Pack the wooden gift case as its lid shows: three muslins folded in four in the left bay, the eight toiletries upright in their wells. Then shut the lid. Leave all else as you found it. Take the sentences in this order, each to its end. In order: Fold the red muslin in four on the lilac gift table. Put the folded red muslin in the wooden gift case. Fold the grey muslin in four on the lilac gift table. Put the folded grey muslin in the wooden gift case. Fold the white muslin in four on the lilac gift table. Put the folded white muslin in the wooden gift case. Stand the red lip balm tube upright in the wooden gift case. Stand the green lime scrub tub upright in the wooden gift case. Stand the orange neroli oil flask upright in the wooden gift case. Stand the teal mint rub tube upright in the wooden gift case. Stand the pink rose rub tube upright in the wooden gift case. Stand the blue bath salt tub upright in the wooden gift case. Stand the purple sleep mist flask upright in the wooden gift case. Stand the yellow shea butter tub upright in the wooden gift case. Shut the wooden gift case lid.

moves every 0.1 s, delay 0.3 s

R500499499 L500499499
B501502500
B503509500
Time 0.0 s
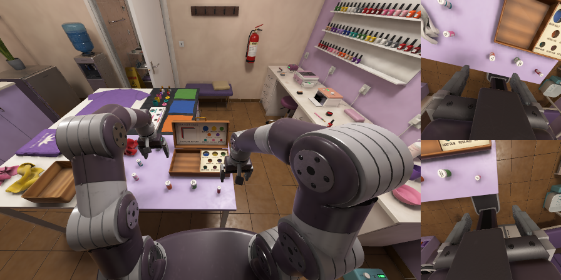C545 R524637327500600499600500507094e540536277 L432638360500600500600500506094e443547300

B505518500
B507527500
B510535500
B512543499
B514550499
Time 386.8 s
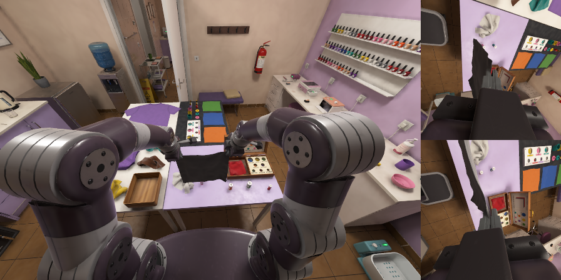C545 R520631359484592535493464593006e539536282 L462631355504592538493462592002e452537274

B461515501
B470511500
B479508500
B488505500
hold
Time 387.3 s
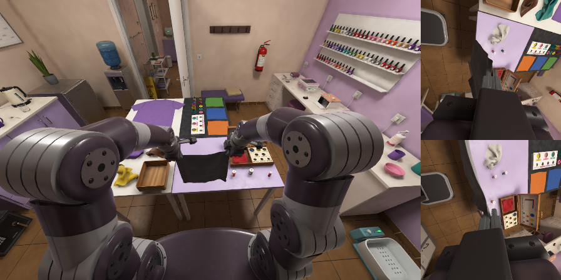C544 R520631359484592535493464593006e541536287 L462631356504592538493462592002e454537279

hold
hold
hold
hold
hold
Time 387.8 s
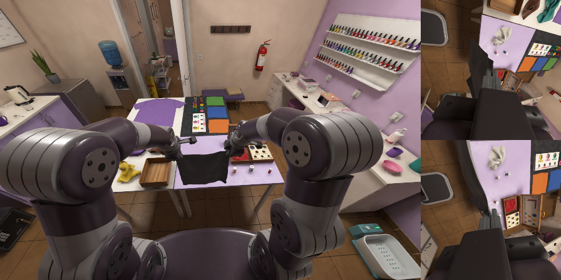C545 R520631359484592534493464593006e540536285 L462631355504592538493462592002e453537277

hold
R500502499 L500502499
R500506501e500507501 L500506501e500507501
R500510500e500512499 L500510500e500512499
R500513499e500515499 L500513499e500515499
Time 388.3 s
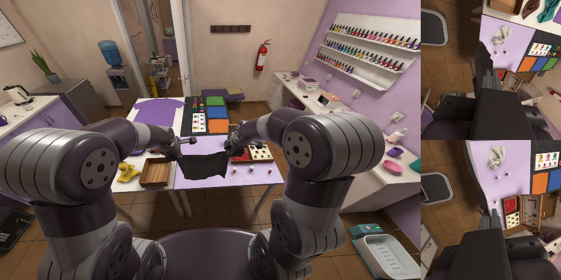C545 R520631359484592535493464593006e540536286 L462631355504592538493462592002e453537278

R500515498e500516500 L500515498e500516500
R500518498e500519501 L500518498e500519501
R500521498e500521501 L500521498e500521502
R500525499e500522503 L500525499e500522503
R500523500e500521502 L500524499e500522502
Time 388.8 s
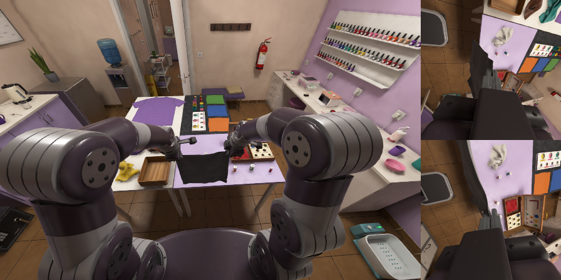C545 R520632359484592534493464593006e540536285 L462631355504592538493462592002e453537277

R500520499e500520500 L500519499e500520500
R500518498e500520499 L500517499e500520499
R500519498e500520500 L500520498e500521501
R500519498e500520500 L500519498e500520500
R500519499e500520500 L500519499e500520500
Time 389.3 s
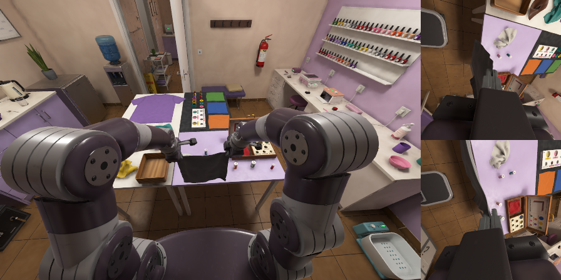C545 R520633359484592535493464593006e540538286 L462633355504592538493462592002e453539278

R500520499e500520500 L500520499e500521501
R500519499e500520500 L500519499e500520500
R500518499e500520499 L500518499e500520499
R500519498e500521500 L500520498e500521500
R500519498e500521500 L500519498e500520500
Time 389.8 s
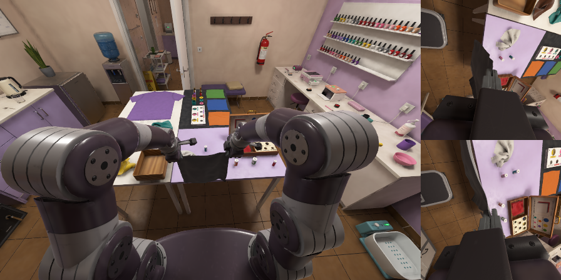C545 R520633359484592534493464593006e540538286 L462633355504592538493462592002e453539278

R500519499e500520499 L500518499e500520500
R501520499e500521500 L500520499e500521500
R501520499e500521500 L500520499e500521500
R500520499e500521500 L500520499e500521500
R500519498e500521500 L500519498e500521500
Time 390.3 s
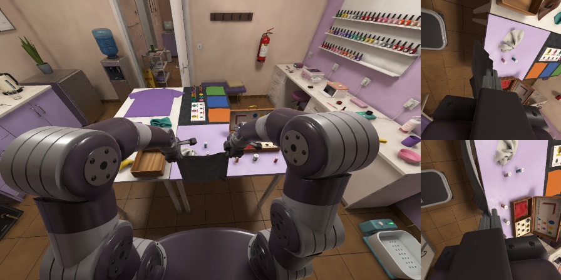C545 R520633359484592535493464593006e540538286 L462633355504592538493462592002e453539278

R500520498e500520500 L500520498e500521500
R500519499e500520500 L501519499e500520500
R500520499e500521500 L500520499e500520501
R500520499e500521500 L500521499e500521500
R500519499e500520499 L500519499e500521499
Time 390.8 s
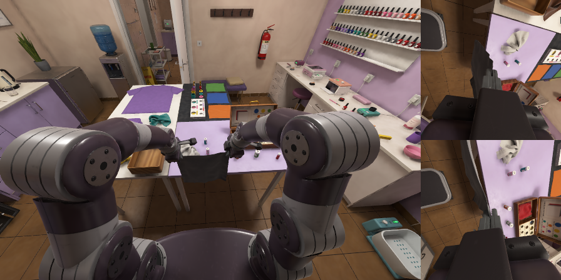C545 R520633359484592535493464593006e540537286 L462633355504592538493462592002e453538278

R500519499e500520500 L500518499e500520499
R500519499e500520500 L500519498e500520500
R500520499e500520500 L500520499e500520500
R500519498e500520499 L500519499e500520500
R500518498e500520499 L500519499e500520499
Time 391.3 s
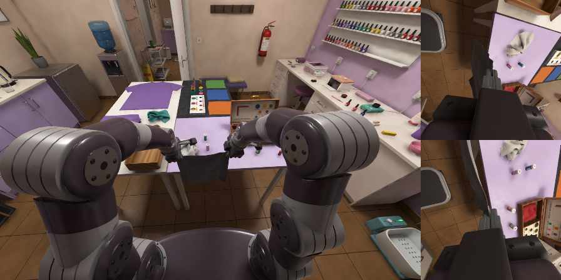C545 R520633359484592534493464593006e540538286 L462633355504592538493462592002e453539278

R500519499e500520500 L500520498e500521500
R500520499e500521501 L500519499e500520500
R500519499e500520500 L500519499e500520500
R500519499e500520500 L500519499e500520500
R500517499e500520499 L500517499e500520499
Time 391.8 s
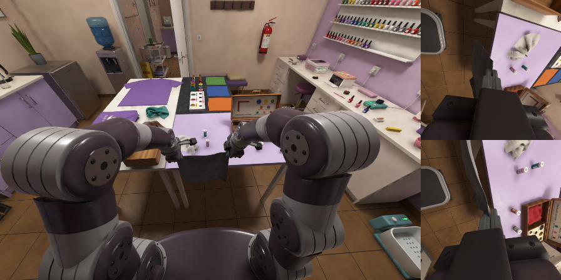C545 R520633359484592534493464593006e540538286 L462633355504592538493462592002e453539278

R500514499e501519497 L500514499e500519497
R500510499e501515497 L500510499e500515497
R500506499e500509499 L500506498e500509499
R500503499e500504500 L500503499e500504500
L500501499
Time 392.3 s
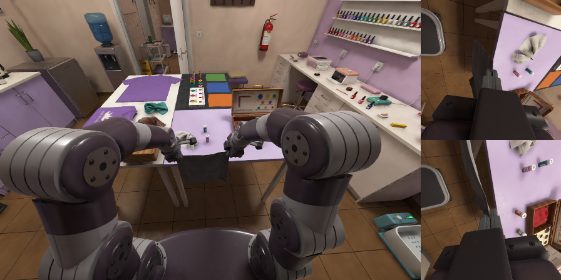C545 R520631359484592535493464593006e540536285 L462631355504592538493462592002e453537277

hold
hold
R505499499 L505500500
R511498500 L510500501
R519498503 L517499502
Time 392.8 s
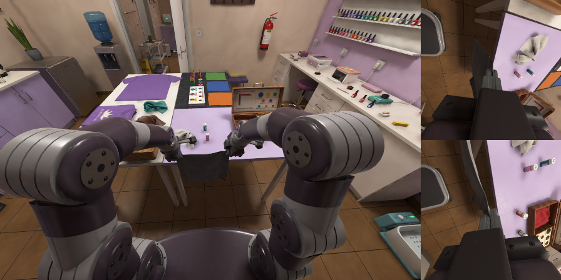C545 R521631359484592535493464593006e540536285 L462631355504592538493462592002e453537277

R525498505 L523499504
R527498507 L526500507500501500500
R526498508 L525500508
R524499509501501499500 L521500509
R520499509 L518499510
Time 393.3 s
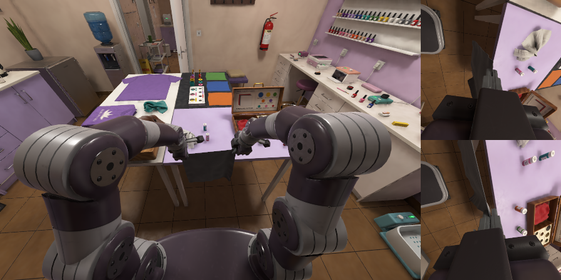C545 R531630361483592534493464593006e543537286 L472631358504593538493463592002e456538280

R516499510501500500500 L514499510
R512499510501500500500 L510500510
R508499510 L506500511501501499500
R504499512502500500500 L502500512
R501499516 L500501516
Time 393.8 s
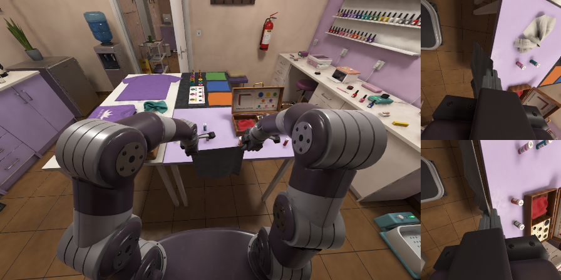C545 R541630367483592535494463593006e546538290 L481631363504593537493463593002e460541286

R499501519 L498501520501500500500
R498501523502500500500 L496502523502500501500
R497502525 L496502524
R498502524502501500500 L496502524502500500500
R498502523502501500500 L496502523502500500500
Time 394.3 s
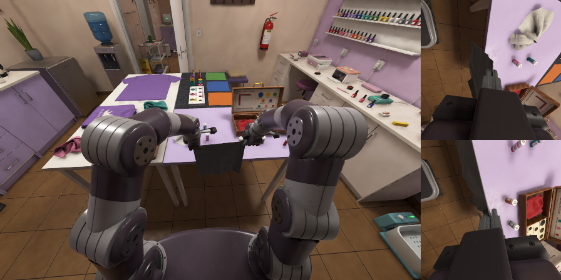C545 R541630377483591537494461592006e547541297 L482632373505592539494462592002e462544293

R498503521503500500500 L497503522503500500500
R498504520 L497505520
R498505519503500500500 L497506519502500500500
R498506519 L497506519503500500500
R498507518503500500500 L497507519503500500500
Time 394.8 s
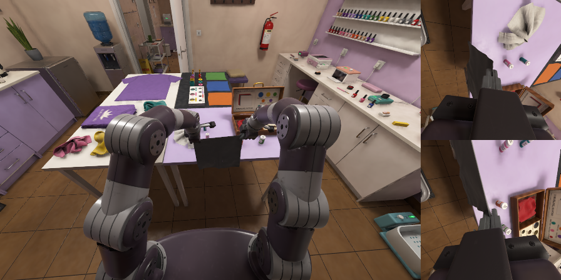C545 R540633390484590540494459591006e547547307 L481634386504591541494459591002e463550302

R498508517 L497508518503500500500
R499508516502500500500 L497508517
R499508516502500500500 L497508516502500501500
R498508515503500500500 L497508515503500501500
R498507514 L497508514
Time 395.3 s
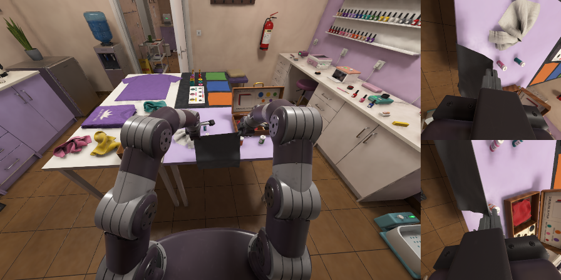C545 R540638401483589543494455589006e547553315 L480639397504589545494455589002e463556310

R499507513502500500500 L497507513502500500500
R499507511502500500500 L497507511502500500500
R499505508502500500500 L498505508
R499502504 L498503505
R500501501 L498501502501500500500
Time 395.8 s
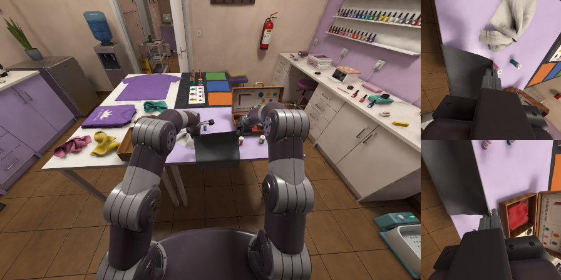C545 R539642408483587546494453588006e547558321 L480643404504588547494453588002e464562315

hold
hold
hold
hold
hold
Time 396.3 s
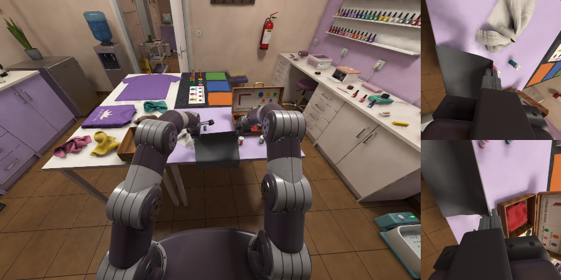C545 R539643410483587547494452587006e547560322 L480644406504587548494452587002e464564316

hold
R499498501501500500500 L499499501
R499499504 L499500504501500500500
R498500509 L499501508
R498501512501500500500 L498502512501501500500
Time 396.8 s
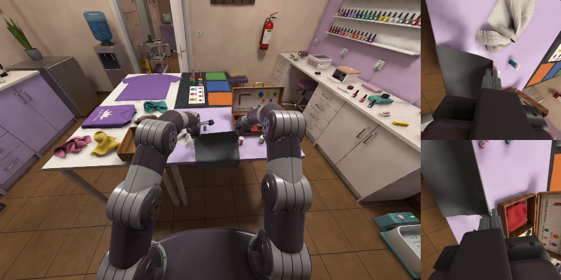C545 R539643410483587547494451587006e547560322 L480644406504587548494452587002e464564317

R498502513 L498502514502501500500
R497502514502500501500 L499504513
R498503512 L499505511
R499505510 L499505510
R499505507 L499504508
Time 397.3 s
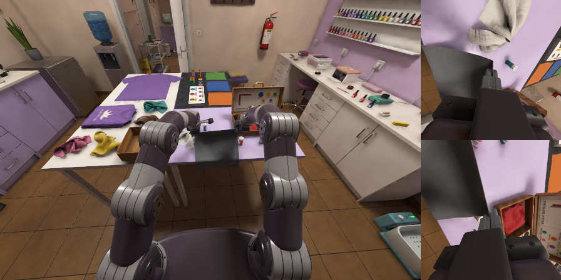C545 R538644418483586548495450587006e546565326 L479646413504587550495450587002e464569321

R499503504 L499504504
R500501501 L499501501
hold
hold
hold
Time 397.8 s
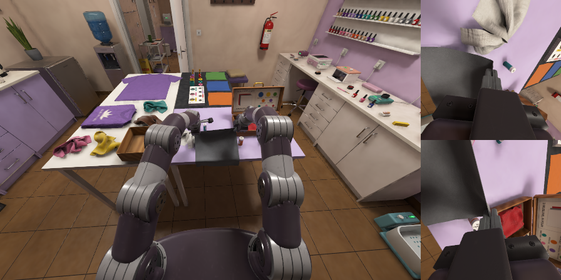C545 R538647421482586549495450586006e546569329 L479648417504586550495450586002e464574324

hold
hold
R499498500
L499499499
R499498499
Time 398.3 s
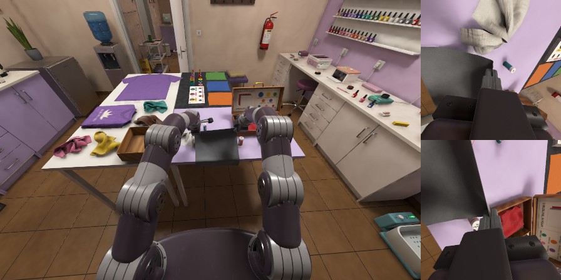C545 R538647421482586549495450586006e547569329 L479648417504586550495450586002e464574324

hold
hold
hold
hold
hold
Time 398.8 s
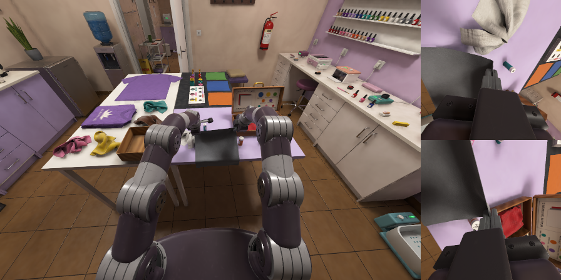C545 R537646421482586549495450586006e546569329 L479648417504586550495450586002e464574324

R500498499 L499498499
R500497500 L499497500
R500495501 L499495501
R500494502 L500493502501499500500
R500494502 L500492503
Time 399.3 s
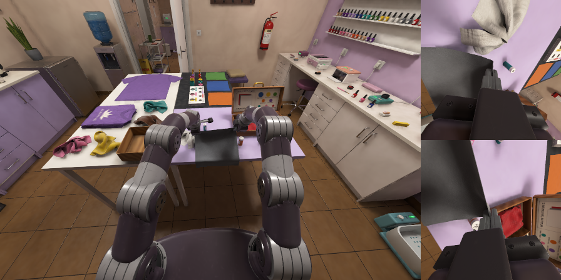C545 R537646421483586549495450586006e546569329 L479648417504586550495450587002e464574324

R500494502500500499500 L500493502
R500495501 L499495501
R499497500 L499497500
L499498500
hold
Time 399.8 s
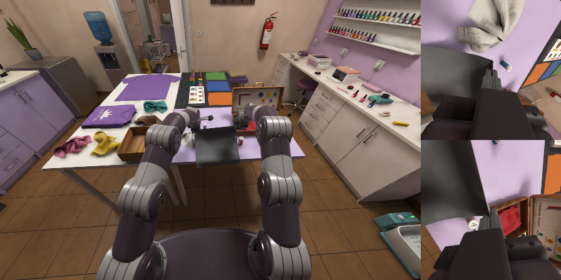C545 R538644423483586548494450586006e546570330 L479645419504586551494449586002e464574324

hold
hold
hold
hold
hold
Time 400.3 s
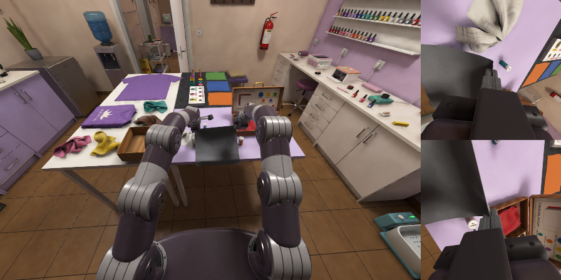C545 R537643423483586548494450586006e546570330 L479645419504586551494449586002e464574324

R500501498 L500502498499500500500
R500505497 L500506498
R500510496499500500500 L500510497499500500500
R500514494498500500500 L500514495499500500500
R500515493498500500500 L500515494498500500500
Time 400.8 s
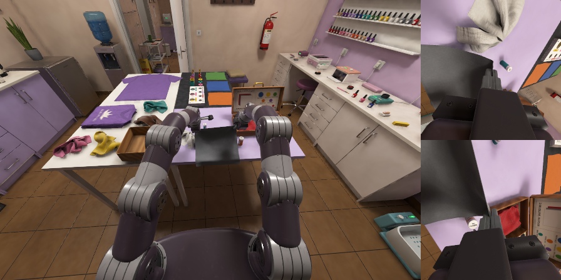C545 R538645423483586549494450586006e546570330 L479646419504587550494450587002e464575325

R500514491498500500500 L500514493498500500500
R500512489 L500513491498500500500
R500511488499500500500 L500512489
R501510486498500500500 L500510486499500500500
R501510484 L500508484499500500500
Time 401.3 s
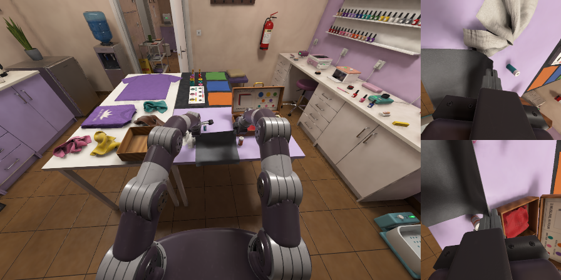C545 R538653419483587545494453588006e546571330 L479654416504588547494454588002e464577325

R500509483499500500500 L500509483498500500500
R500508482 L500508484
R501507482499500500500 L500508484499500500500
R501508483498500500500 L501506484499500500500
R501508483 L501506484
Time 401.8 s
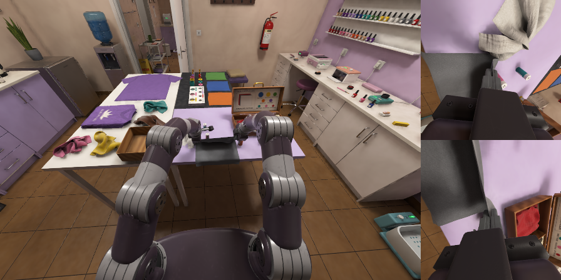C545 R538659411483588544494455589006e547569328 L479660408504589545494456589002e465574323

R501507483 L500507484499500500500
R500506483499499500500 L500506483
R500506482 L500505484499500500500
R501505482499500500500 L500505484
R501505482 L501504484
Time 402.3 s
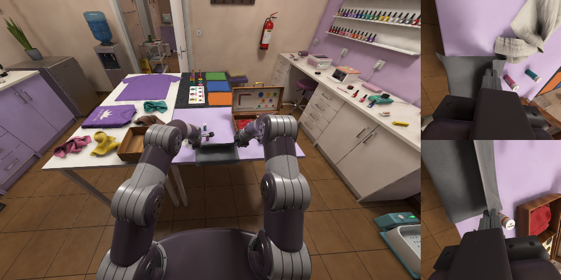C545 R539663402483589542494457590006e547566326 L480664400504590544494457590002e465571320

R501505482 L501504483499500500500
R501505482 L500504484
R501504482 L500504484
R501503484 L500503486
R500502487 L500502489
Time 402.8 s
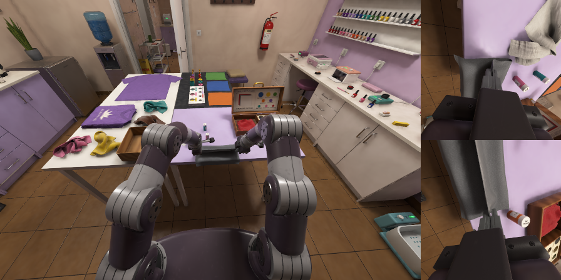C545 R540667392483590541494457590006e548563323 L481668391504591542494458591002e466568317

R500501492e500497501 L500501492e500501499
R500500496e501498502 Le500498501
R500500498
hold
hold
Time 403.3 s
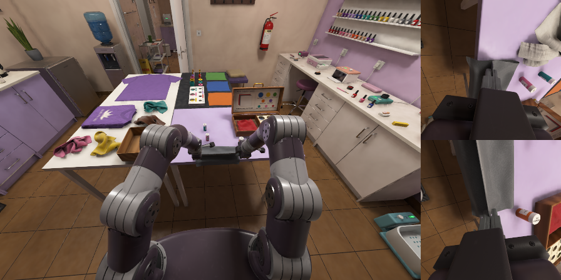C545 R540669387483590541494458590006e548563321 L481670387504591542494458591002e466567316

L499499496
R499500499500500499500 L500500494
R499501498 L500500490
R499502497 L500501486501501500500
R500502497 L500502485
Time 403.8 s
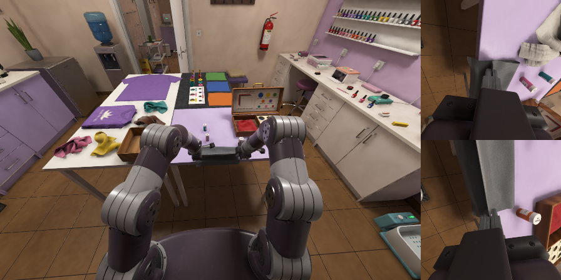C545 R540669387484590541494458590006e548563321 L481670385504591542494458591002e466567315

R500502497 L500501485
L500501488
R499500499 L500501492
hold
R500500499
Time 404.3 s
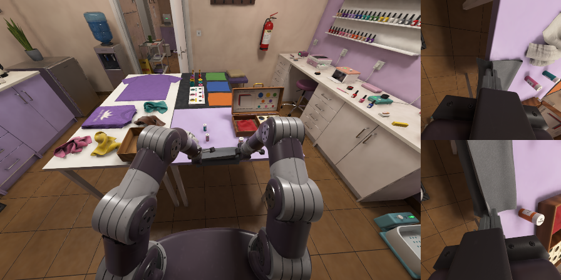C545 R540671387484590541494458590006e548564321 L481671379504590543494457590002e466565311

hold
hold
R500499498500500500510 L499499499500500499510
R500499498500500500523 L499499498500500499527
R500498497 L499499497
R500497496 L500497497
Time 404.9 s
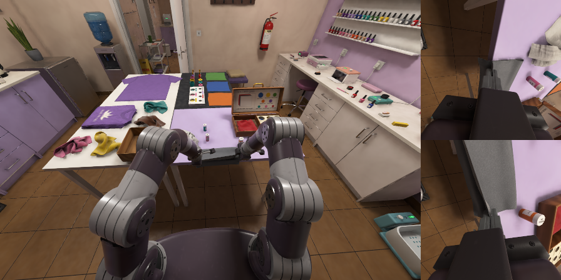C545 R540671386484590541494458590011e548564321 L481671378505590543494458590002e466565311

R500495493500500499500 L501495494
R500492491500501498500 L501492490501500500500
R501488489 L500489487
R501487487500501498503 L500488486501500500503
R500488486500501498500 L499488486
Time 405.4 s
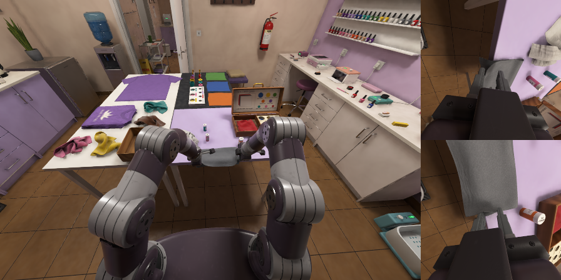C545 R540669384484590541494458591029e547562319 L482670376505590543494458590029e466563308

R499489487500500498505 L499489488
R499491488500500498500 L498490492501502500500
R499493490500500498500 L497491496502504501503
R497495491500500498500 L495492498502506501500
R495496492500499498504 L493493499503507501500
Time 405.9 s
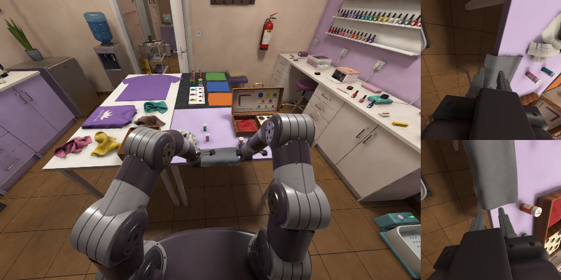C545 R540663378489590541493458590034e546555313 L481663370505589545495456589032e465558302

R493497493501499498500 L491494498503508501500
R492497492501499498500 L489493498504509501503
R490496492500499498500 L487493498504509501500
R489496493500499498504 L485494498503508501500
R489499494500499497500 L485495499503508500500
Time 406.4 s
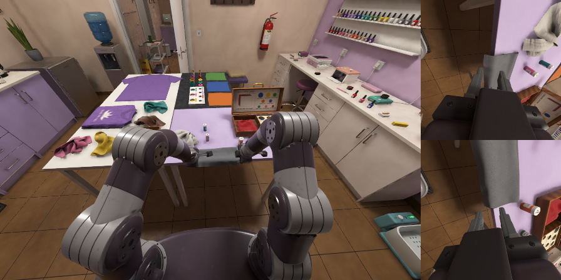C545 R538661374491590542491457590038e544552309 L478660370509587548507451587038e461555299

R489499495 L486495499503508500500
R491499496500499499500 L489496498502506501500
R494499497500499499500 L493497498502503501500
R497499498 L496498499
hold
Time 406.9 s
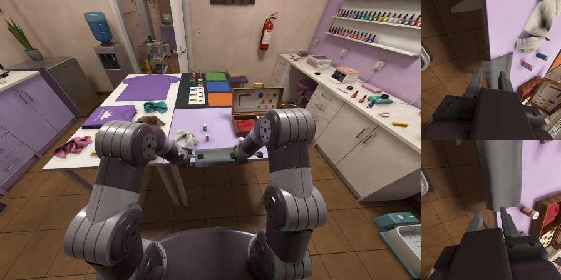C545 R532660371494591542488458590042e540550309 L470657369516584551522446581038e456551300

hold
hold
hold
R497498498502500500500 L499499499500502500500
R494500496505499501503 L498499499501505499503
R491502493507497501500 L496498500502506499500
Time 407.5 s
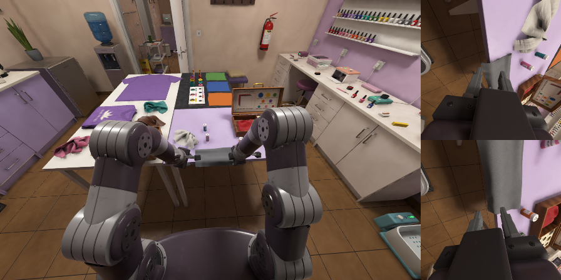C545 R531660371495591542487458590042e539549310 L469656369516584552523445581038e455551299

R490504490508496502500 L495497500503507500500
R490505489507497502500 L496498500503508500500
R494504492504498501500 L497499500502505499500
hold
R500501499500500500500
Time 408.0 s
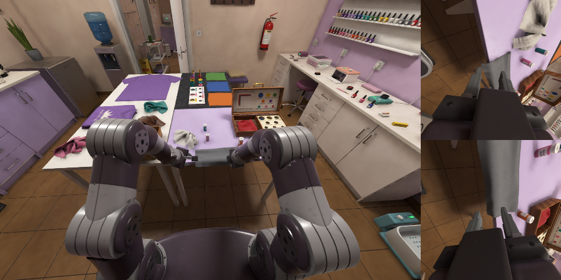C545 R527661368490585552485447583045e540559294 L467656370523582553532442575041e452551301

hold
Re501504495
R500500497502500499500 L500498499501502500500
R494502496506498501500e499505494 L498498500502505500500
R487503494508496503500e498505495 L497498500502507500500
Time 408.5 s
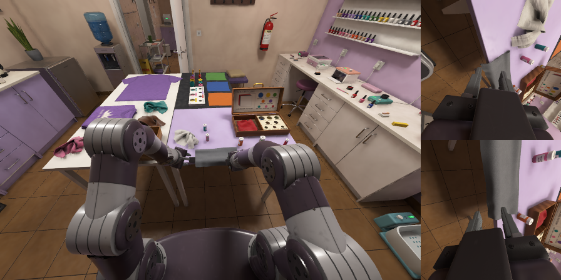C545 R526662367490584553484446582045e540561292 L467656370524581553532442575041e451551301

R482504493509495505503e498506495 L497498500502507499500
R478506492512495506500e496509497 L496498500503508498500
R480506493514496505500e494509503 L495498500503509498500e494501501
R482506494515497504500e492511507 L495498501503508498500
R483506495515498504500e490515509 L496498501503508498500
